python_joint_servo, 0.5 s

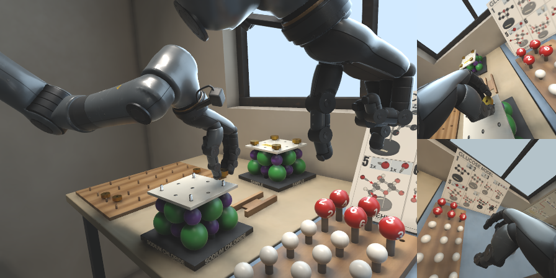R joints 47 111 -71 133 46 -48 86, 502 -400 244, 0 0 -100, 92 -40 0, 40, tips 17 8 124, 27 84 125, 6 44 75, -13 40 67. L joints 46 4 -65 87 6 -99 90, 527 -117 147, -1 0 -100, -96 -29 1, 19, tips 17 -29 123, 25 -64 125, 6 -64 124, -13 -42 57. Torso joints 735. Base. Camera 174 -570 329, 57 80 -20, 80 -59 -8
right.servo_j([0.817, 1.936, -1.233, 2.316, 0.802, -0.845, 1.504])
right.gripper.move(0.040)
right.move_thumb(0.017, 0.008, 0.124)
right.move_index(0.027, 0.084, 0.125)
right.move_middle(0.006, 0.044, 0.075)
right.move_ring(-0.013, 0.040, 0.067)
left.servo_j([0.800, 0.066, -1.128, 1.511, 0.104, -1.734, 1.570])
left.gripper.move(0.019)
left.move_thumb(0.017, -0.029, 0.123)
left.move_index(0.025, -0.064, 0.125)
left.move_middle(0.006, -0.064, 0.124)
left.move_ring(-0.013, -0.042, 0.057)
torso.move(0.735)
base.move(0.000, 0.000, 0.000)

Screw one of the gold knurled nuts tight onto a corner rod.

right.gripper.move(0.039)
right.move_ring(-0.013, 0.041, 0.067)
left.servo_j([0.795, 0.062, -1.136, 1.491, 0.100, -1.715, 1.575])
left.gripper.move(0.004)
left.move_thumb(0.016, -0.038, 0.121)
left.move_index(0.025, -0.059, 0.124)
left.move_middle(0.006, -0.059, 0.122)
left.move_ring(-0.013, -0.043, 0.056)
